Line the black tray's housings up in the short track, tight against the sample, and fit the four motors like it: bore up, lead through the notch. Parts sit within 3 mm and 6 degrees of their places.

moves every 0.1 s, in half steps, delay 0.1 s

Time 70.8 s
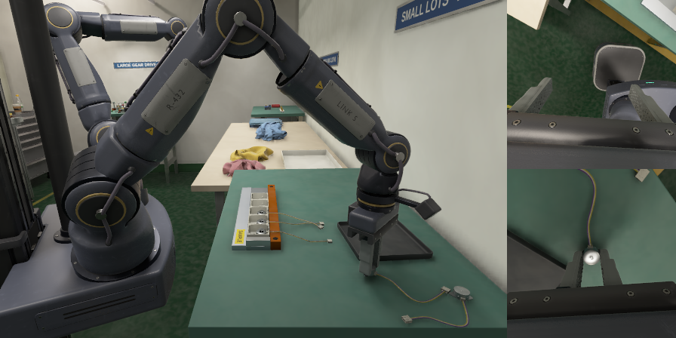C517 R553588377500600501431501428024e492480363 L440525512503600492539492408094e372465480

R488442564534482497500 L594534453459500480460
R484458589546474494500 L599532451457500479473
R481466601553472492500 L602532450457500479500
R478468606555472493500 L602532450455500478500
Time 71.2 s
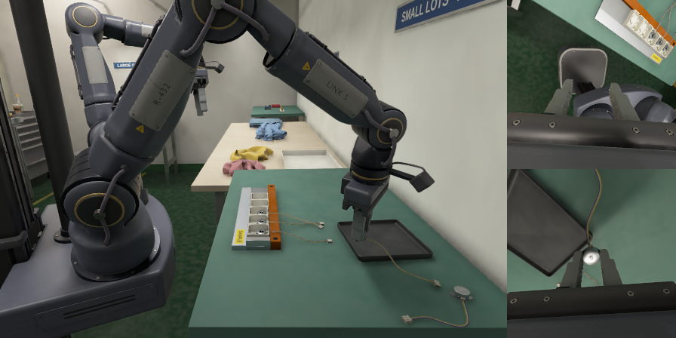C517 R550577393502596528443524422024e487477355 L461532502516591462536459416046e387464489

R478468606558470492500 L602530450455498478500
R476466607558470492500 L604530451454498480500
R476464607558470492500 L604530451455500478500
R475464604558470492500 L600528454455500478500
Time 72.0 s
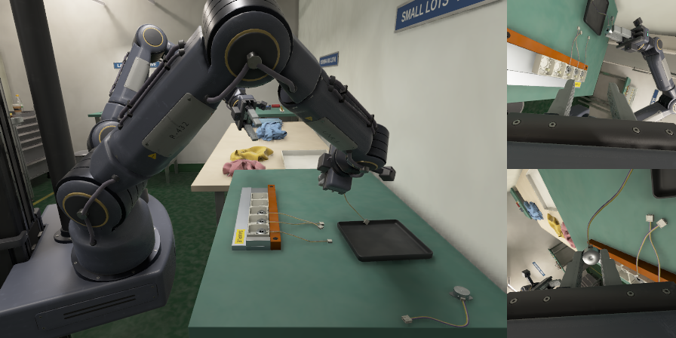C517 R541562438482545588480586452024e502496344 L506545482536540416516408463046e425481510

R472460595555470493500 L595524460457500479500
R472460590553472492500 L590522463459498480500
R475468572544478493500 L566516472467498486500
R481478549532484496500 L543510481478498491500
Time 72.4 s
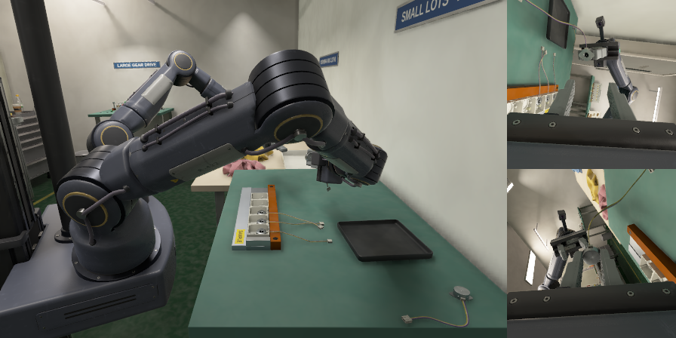C517 R536554458464510593492599486024e513514350 L526551474539508408504400493046e442500517

R488486523516492498500 L519502491490498493500
hold
R498498499
hold
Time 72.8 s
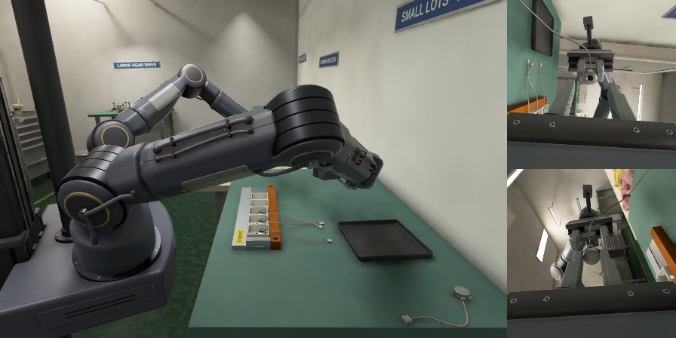C517 R534551463459501591494600496024e515518352 L530551472540500408500400500046e444504518

hold
L498500499
hold
L496498498
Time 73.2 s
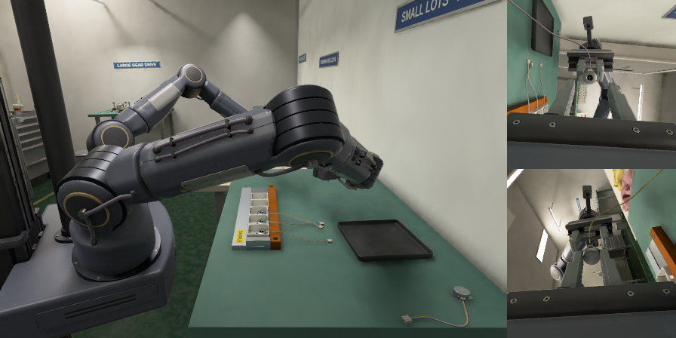C517 R534552463460501591493600496024e515518352 L530552472540500408500400500046e444504518

hold
hold
hold
hold
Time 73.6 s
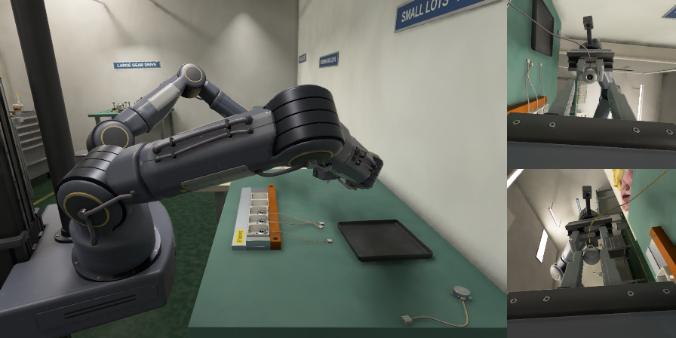C517 R534552463460501591493600496024e515518352 L530552472540500408500400500046e444504518

hold
hold
L504500486498500506500
L510502472496500509500
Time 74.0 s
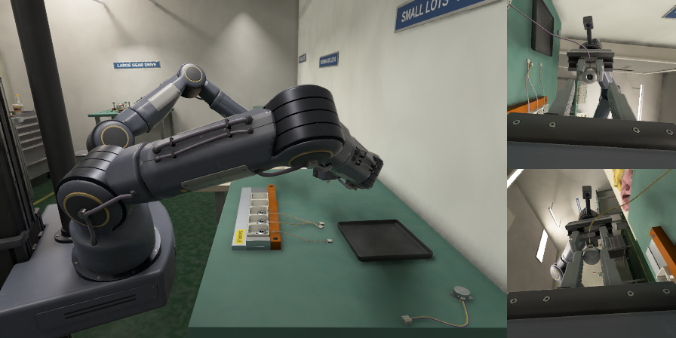C517 R534552463460501591493600496024e515518352 L530552472540500408501400500046e444504518

L511502465496502509500
L509502469495502507500
L508500475
L506498481
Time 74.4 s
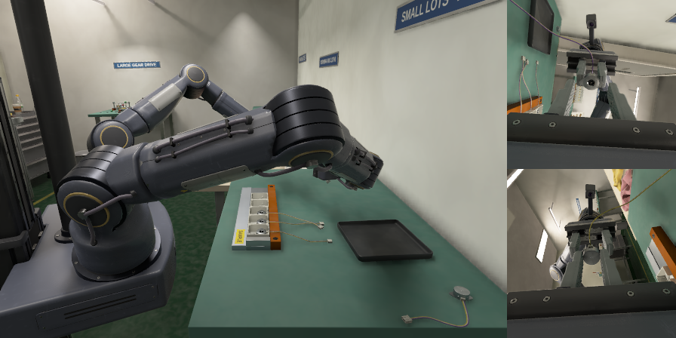C517 R534552463460501591493600496024e515518352 L533552465539499408507400504046e447505516

L503496488
L500498496
hold
hold
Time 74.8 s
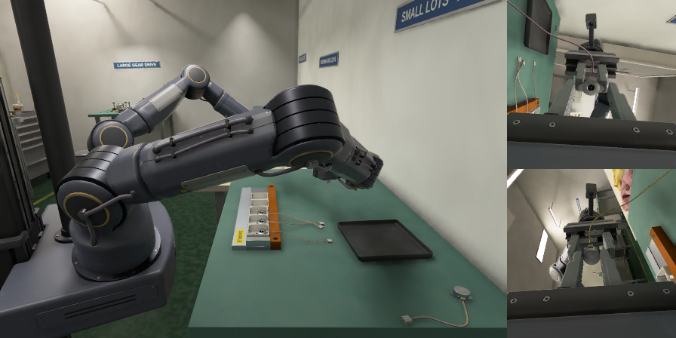C517 R534552463460501591493600496024e515518352 L534552463539499408507400504046e448505515

L498498499500498500497
hold
hold
hold
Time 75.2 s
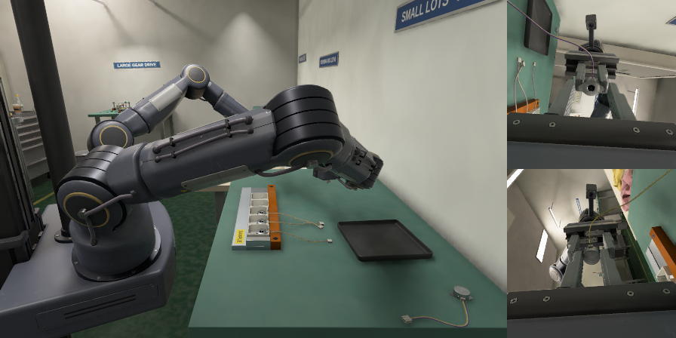C517 R534552463460501591493600496024e515518352 L534552463540499408507400504046e448505515

hold
L496498500500502500497
hold
L498500499500500500497
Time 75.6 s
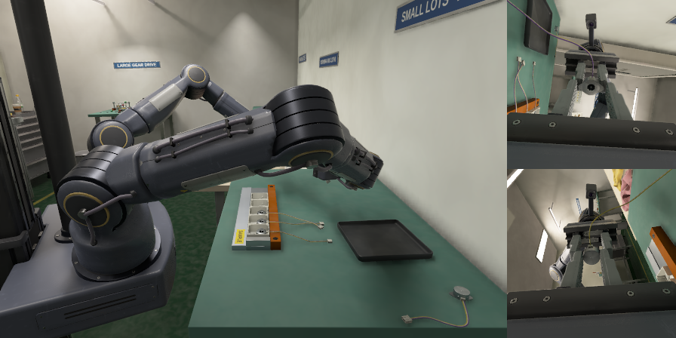C517 R534552463460501591493600496024e515518352 L534552463539499408507400504040e448505515

hold
L498498499501500498497
hold
L498498499500500500497
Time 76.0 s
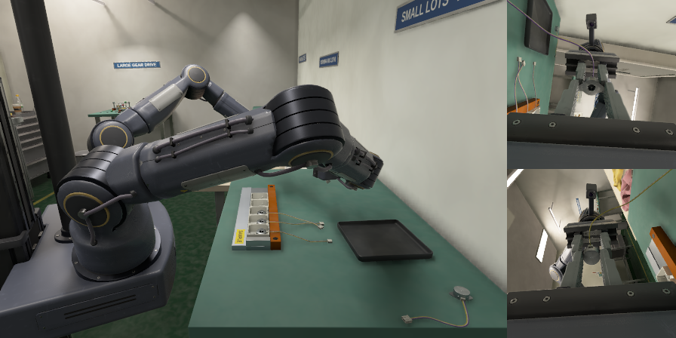C517 R534552463460501591493600496024e515518352 L534552463540499408507400504035e448505515

hold
L498498499500500500497
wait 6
R498500499500500500518
hold
L498496499
hold
hold
hold
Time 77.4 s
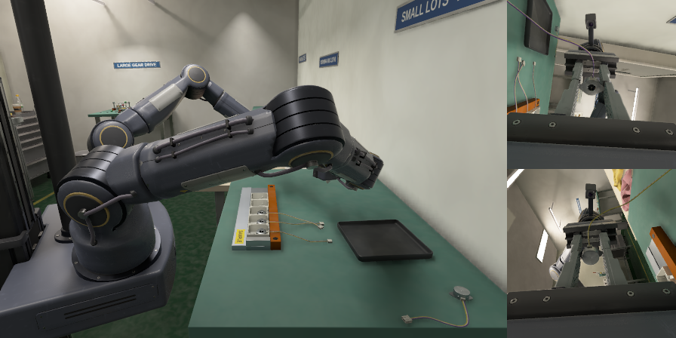C517 R534552463460501592493600496042e515518352 L534552463539499408507400504035e448505515

hold
hold
R503498484 L488500512502500501500
R510496463 L479504519506502501500
R511498439493500495500 L477514499527506503500
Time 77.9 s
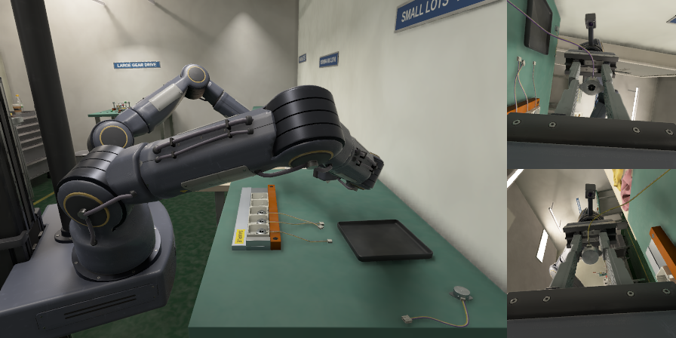C517 R535552461460501592493600496042e515518350 L533552465539500408507400503035e446504516

R504498421482498490500 L477524466547512507500
R485500409466498483500 L476528448557514509500
R467502405451498477500 L476532444561516509500
R456500405446498474500 L475530448560516508500
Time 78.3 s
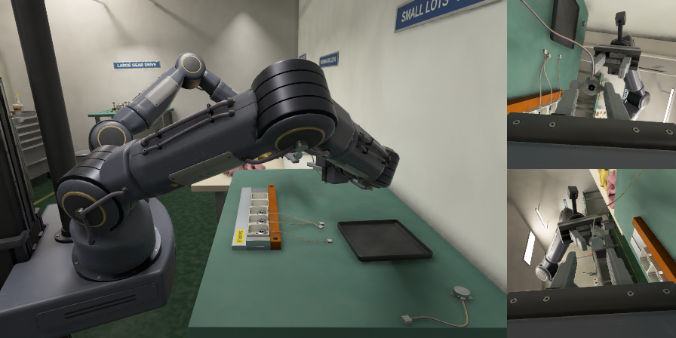C517 R534552443460521589502597478042e504501342 L528558458531534411511406468035e446491505

R455500402444496474500 L475530452559516510500
R457500403444496474500 L471532461559514510500
R458500401443496471500 L465532470560514508500
R457498399443496471500 L458532482560516508500
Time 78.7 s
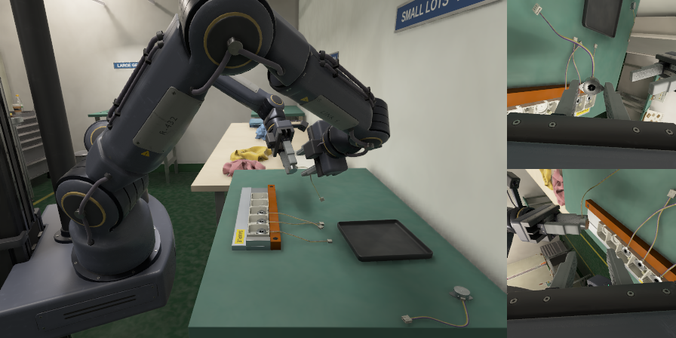C517 R525553422467562571521578441042e483479341 L522565448517571432511430429035e445480488

R457496399444496474500 L452534490559516510500
R458496395442496473500 L447536501559516510500e491470409
R460494396442496473500 L443536510559514510500
R459492398444496474500 L442536514559514510500
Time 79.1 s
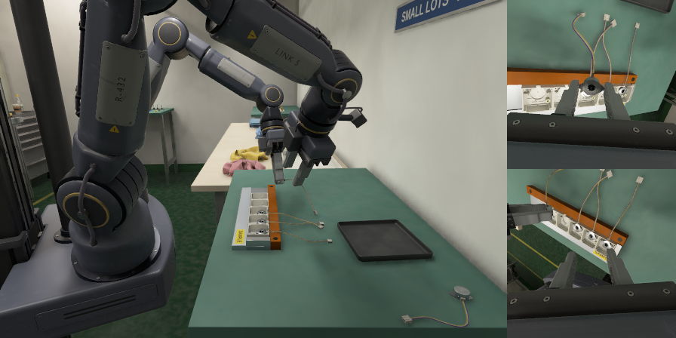C517 R517552400482591538535542416042e462467342 L512573447506594468504467406035e443473469

R461490403448498475500 L446534514555514508500
R470492424459498480500 L465534511535510504500
R479492447470498485500 L481536505516504503500
R489496476483498493500 L492524503
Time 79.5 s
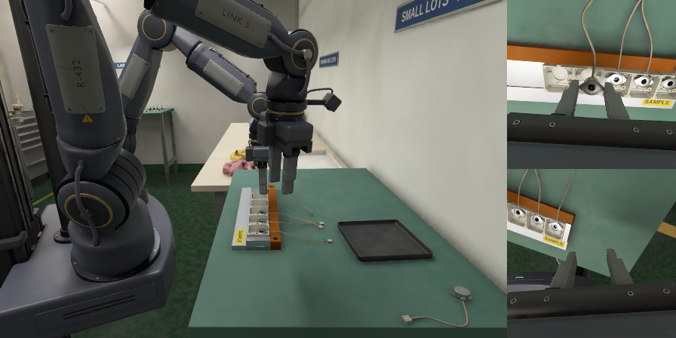C517 R510551381498600505539506408042e447464342 L503580449500600499497499400035e443473457

R494498493
hold
R497498501
hold
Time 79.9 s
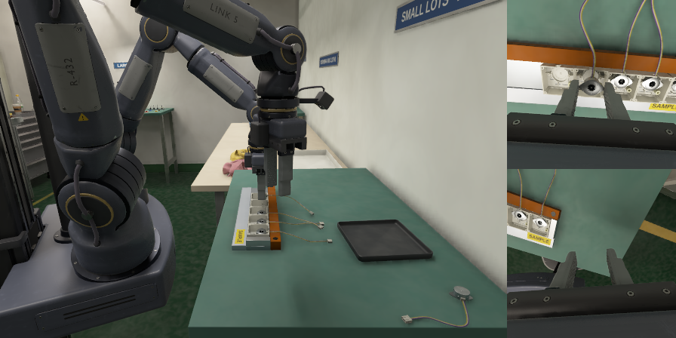C517 R509550379500600500540500408042e446464342 L503583450499600500497500400035e443473456

L497498501
hold
hold
hold
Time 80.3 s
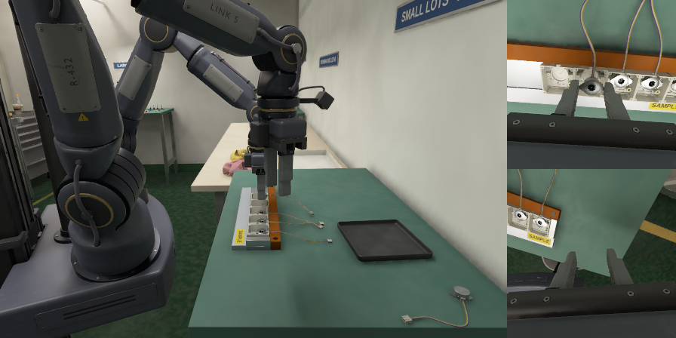C517 R509550379500600500540501408042e446464342 L503582450499600500497500400035e443473456

L497506501
L497512503498502499500
L497514503
L497512501
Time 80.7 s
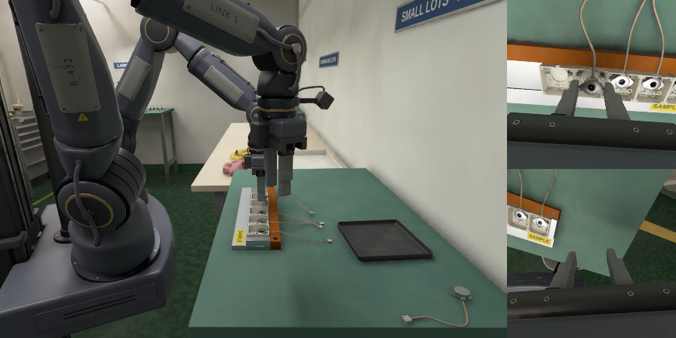C517 R509550379500600500540501408042e446464342 L502584450499600499496499400035e444474457

L498512499
L498510499
hold
hold
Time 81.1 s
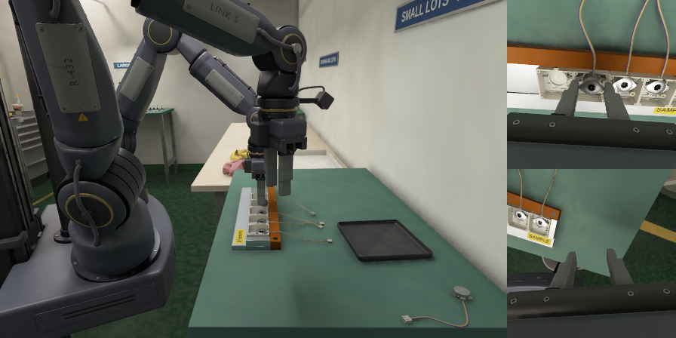C517 R509550379500600500540501408042e446464342 L502587450499600499496499400035e446475457

hold
hold
L499500502
L498500504
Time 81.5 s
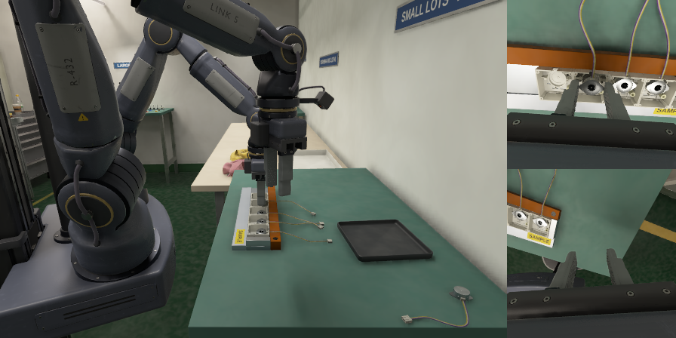C517 R509550379500600500540501408042e446464342 L502587450499600499496499400035e446475457

hold
hold
hold
L497498501500500500504
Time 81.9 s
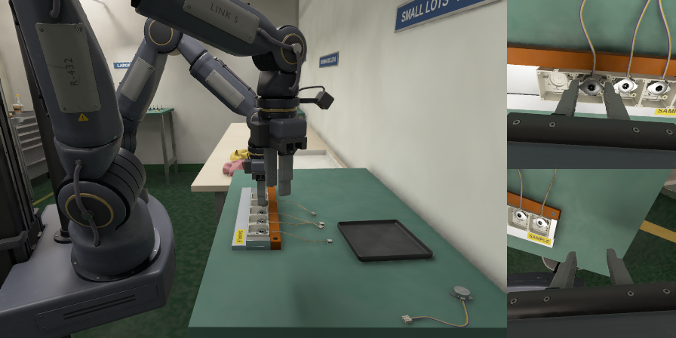C517 R509550379500600500540501408042e446464342 L503587450499600499496499400035e446475457

hold
hold
hold
hold
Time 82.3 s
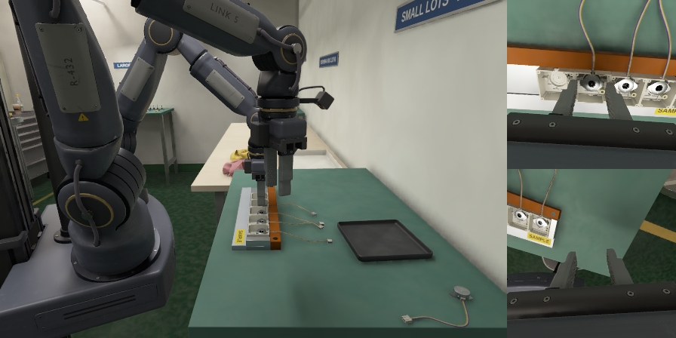C517 R509550379500600500540501408042e446464342 L503587450499600499496499400039e446475457

hold
hold
hold
L498498499500500500475
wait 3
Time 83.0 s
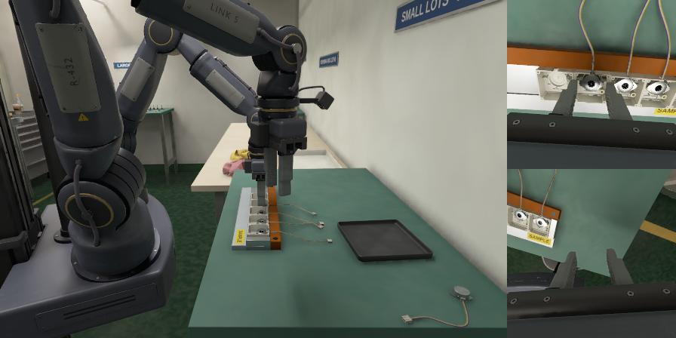C517 R509550379500600500540501408042e446464342 L503587450499600499496499400039e446475457

hold
hold
hold
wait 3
L497504501501500498500
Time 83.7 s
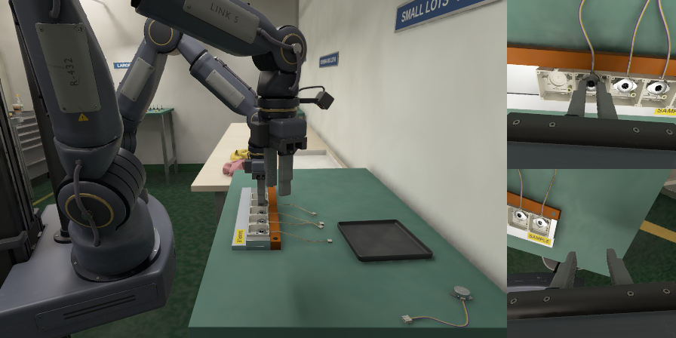C517 R509550379500600500540501408042e446464342 L503587450499600499496499400014e446475457

L498510499
L498512499500498500500
L498510499500498500500
L498510499
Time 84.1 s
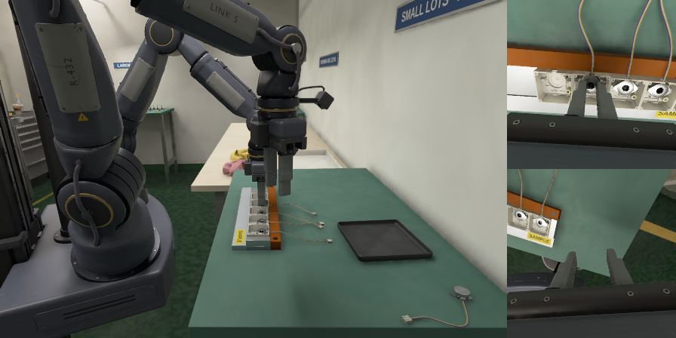C517 R509550379500600500540501408042e446464342 L503588450500600500497500400014e446475456

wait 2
L496514500
L496518500
L497520501
hold
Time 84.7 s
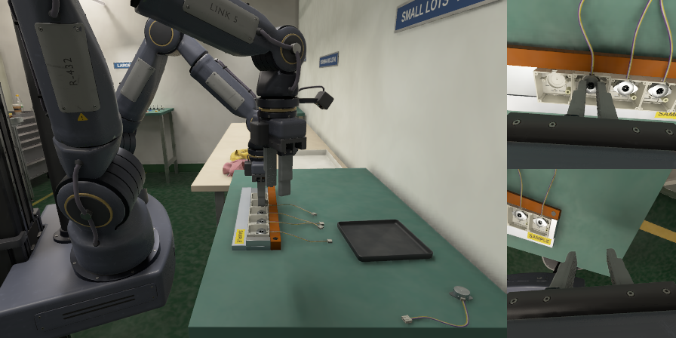C517 R509550379500600500540501408042e446464342 L503588450500600500497500400014e447476456

hold
hold
L496512500
L493510501
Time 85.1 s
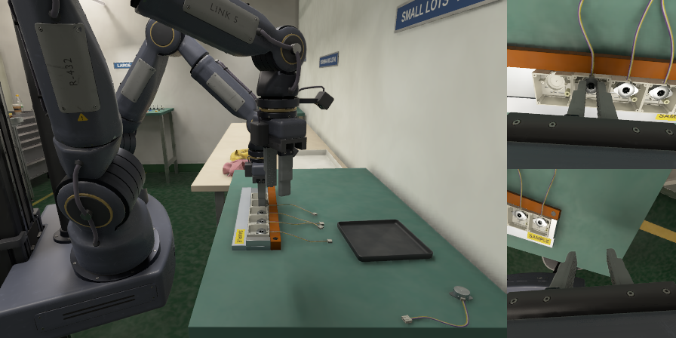C517 R509550379500600500540501408042e446464342 L503589450500600500497500400014e447476456

L491504501
L487500501
L487494499
L491492501
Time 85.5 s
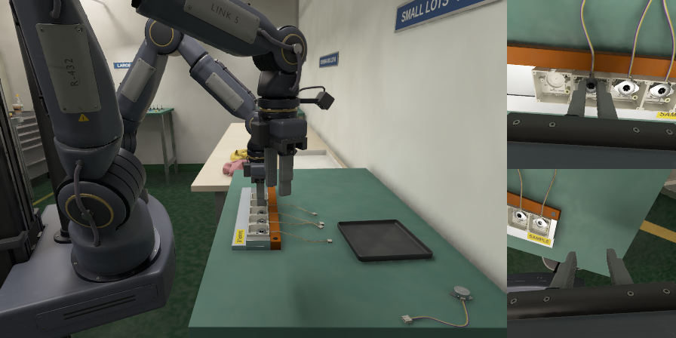C517 R509550379500600500540501408042e446464342 L501589450500600500497500400014e446475456

hold
hold
hold
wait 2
L489498500
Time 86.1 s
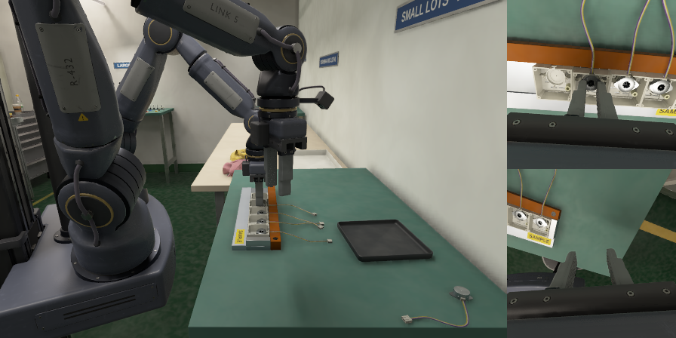C517 R509550379500600500540501408042e446464342 L501588450500600500497500400014e446475456

L483498499
L482498501
L486500503
L490500502
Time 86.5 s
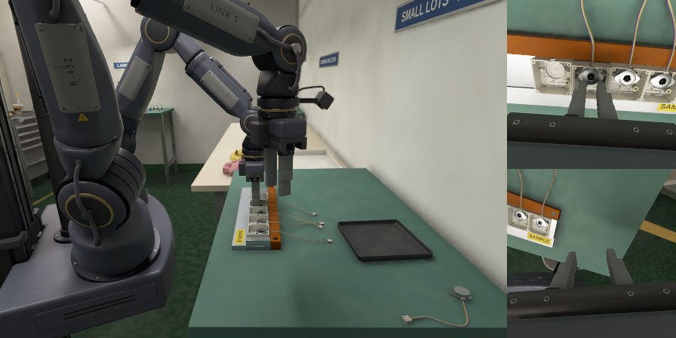C517 R509550379500600500540501408042e446464342 L498588450500600500497500400014e444474456

L493500501
L494498499
L496498500
hold
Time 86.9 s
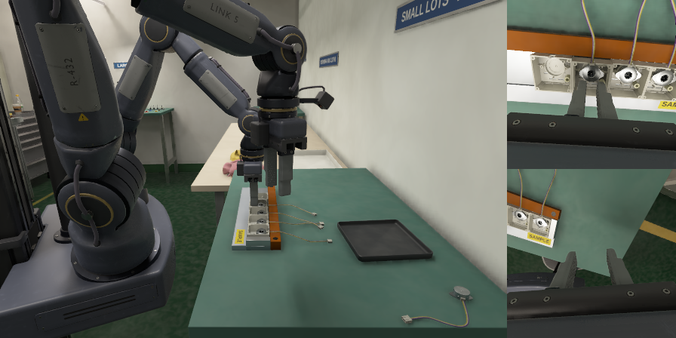C517 R509550379500600500540501408042e446464342 L497588450500600500497500400014e443473456

hold
L500500500
L504498502
L502498501
hold
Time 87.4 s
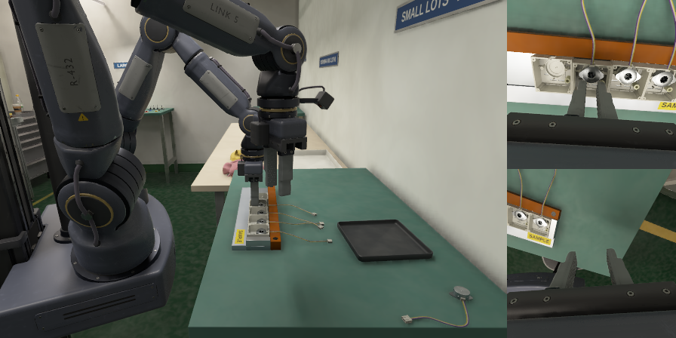C517 R509550379500600500540501408042e446464342 L498588450500600500497500400014e444474456

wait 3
L499500502
hold
L497500501
hold
hold
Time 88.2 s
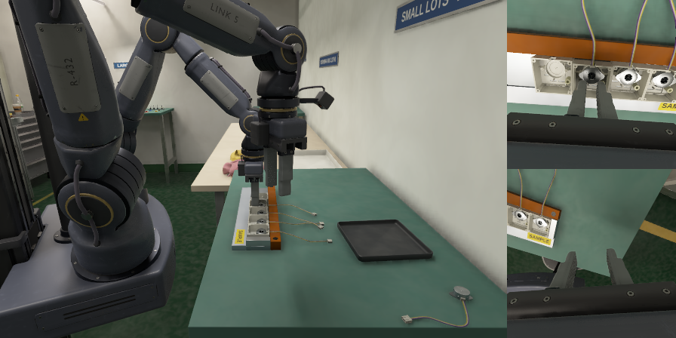C517 R509550379500600500540501408042e446464342 L498589450500600500497500400014e444474456

hold
R514506497498498499497 L497478501
R536516492498496499500 L496458505500498500500
R565528486500494500500 L486440518500496500500
R589538481500492500500 L470432535500492500500
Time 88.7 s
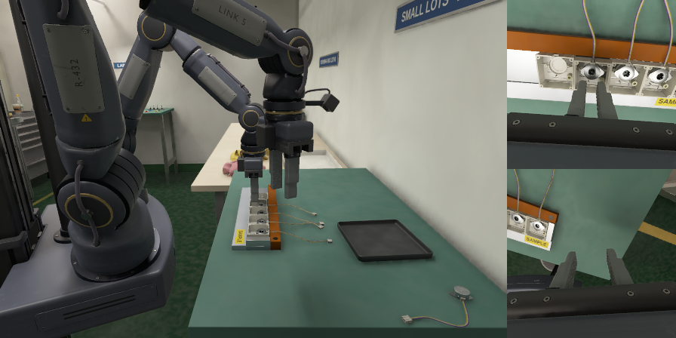C517 R515553378499600500542500409042e454465342 L498583451500600500498500400014e439470458

R603544479501490498496 L448436560500486500500
R608548477501488498500e602542496 L432448582500482500500
R606546476499490497500 L426456590500480500500
R608546477499490497500 L423458593500480500500
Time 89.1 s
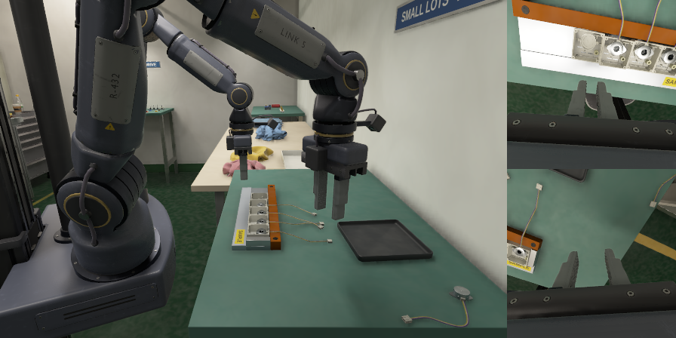C517 R537563373499600500549501413037e476473342 L487570465500600500509500400014e421463469

R610546478499490497500 L423458593500480500500
R608546477501490498500 L426458592502480501500
R609546475501488498500 L426456592501480503500
R609546475498488499500 L424456591501480503500
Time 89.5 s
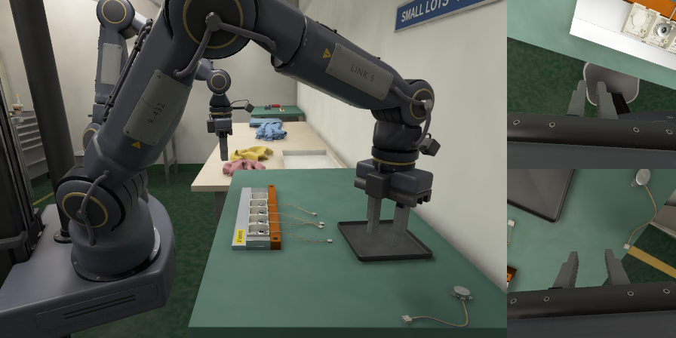C517 R561573368499600500555501417037e495488343 L471561484501600500524500403014e401461480

R607544479499490497500 L426456590502480501500
R602542481499490497500 L428458587500480500500
R574530486501492498500 L446470564500486500500
R550520491501494498500 L463480545502490501500
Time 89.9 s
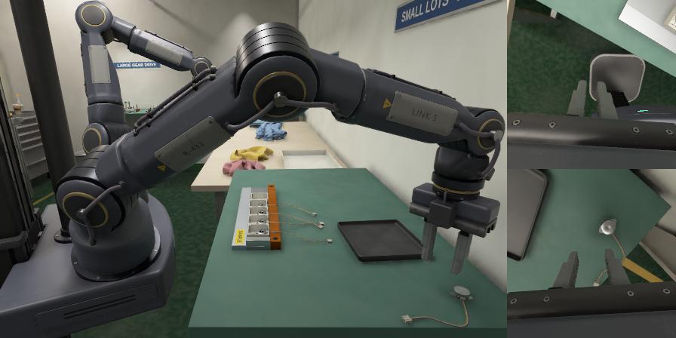C517 R583583363499600500561500421037e510507349 L456552503501600499537499407014e383464488

R524508495 L482488521
L492496508
hold
R498496499
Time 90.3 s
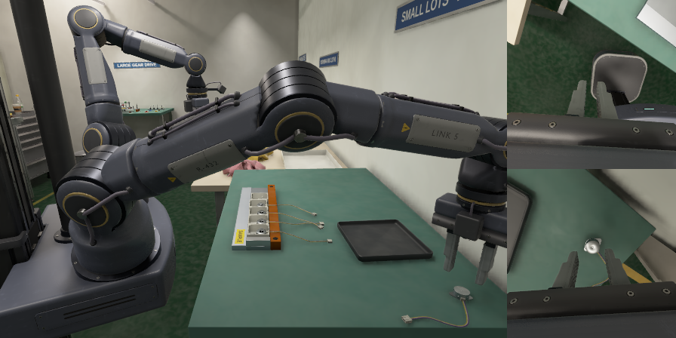C517 R588585362500600500563500422037e512511350 L453550507500600500540500408014e381465489

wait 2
L498498499
hold
L501498498
hold
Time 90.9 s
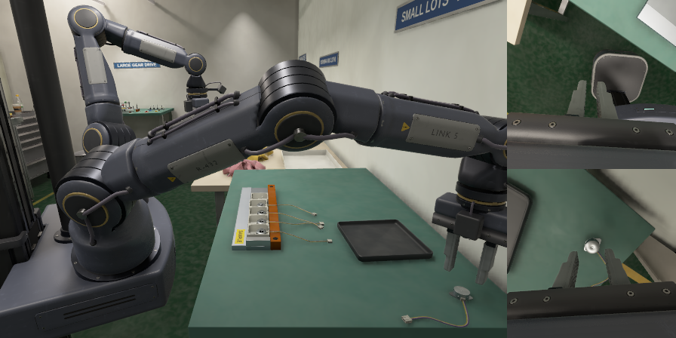C517 R588585362500600500563500422037e512511350 L453550507500600500540500408014e381465489

L498498499
hold
hold
R498512499
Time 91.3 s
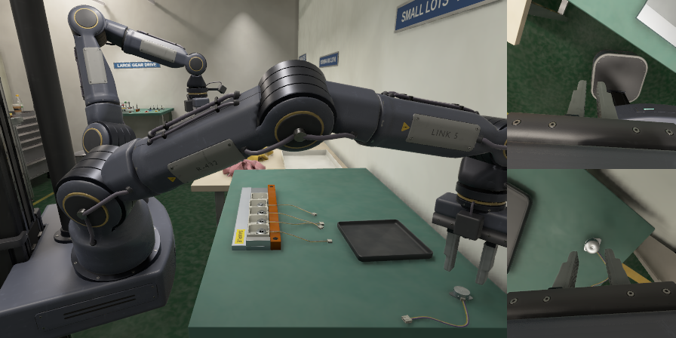C517 R588585362500600500563500422037e512511350 L453550507500600500540500408014e381465489

R498526499
R498530499
R499528497
R498526499
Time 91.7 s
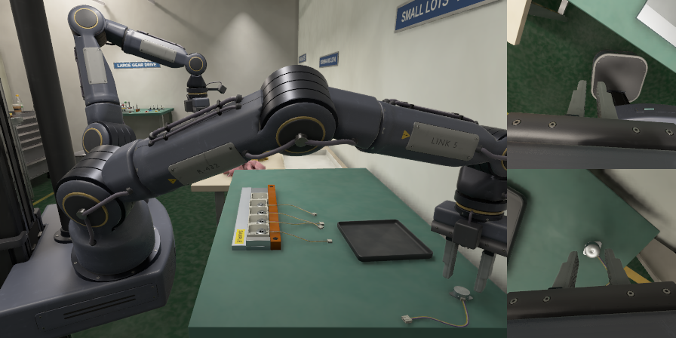C517 R588590362500600500563500422037e513513350 L453550507500600500540500408014e381465489

R498520499
R497510501
hold
hold
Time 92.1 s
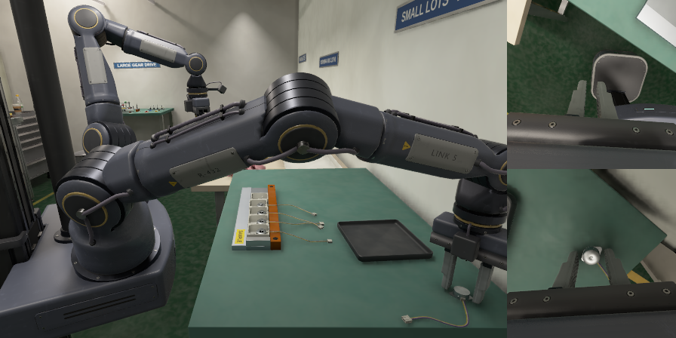C517 R588594362500600500563500422037e513514350 L453550507500600500540500408014e381465489

hold
hold
R498498499500500500497
hold
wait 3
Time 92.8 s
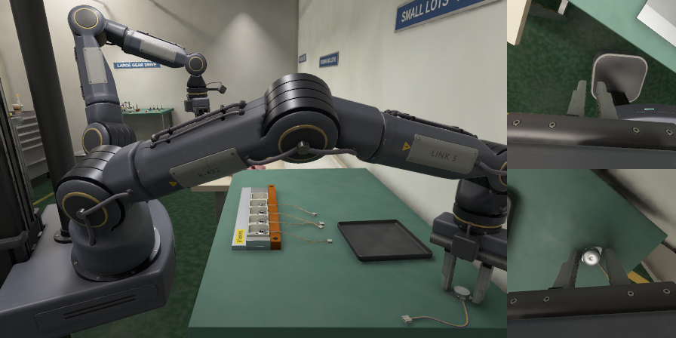C517 R588594362500600500563500422034e514515350 L453550507500600500540500408014e381465489

R497498501500500500497
hold
R498498499500500500497
R498498499
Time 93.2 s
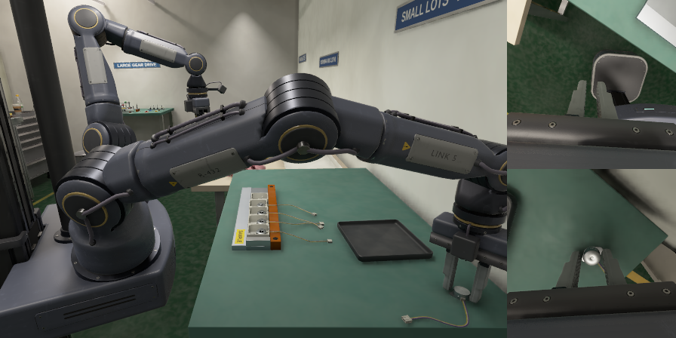C517 R588594362500600500563500422028e514515350 L453550507500600500540500408014e381465489

R498498499500500500497
hold
R497498501498500499497
hold
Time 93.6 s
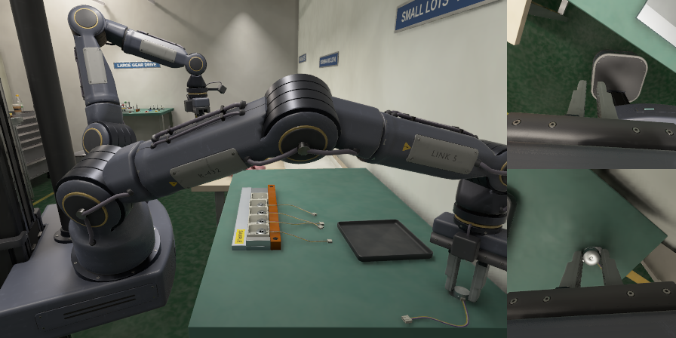C517 R588594362500600500563500422024e514515350 L453550507500600500540500408014e381465489

R497498501500500500497
hold
hold
R498478499 L516502494489500495532
R497458503501500498500 L538504484478500491500
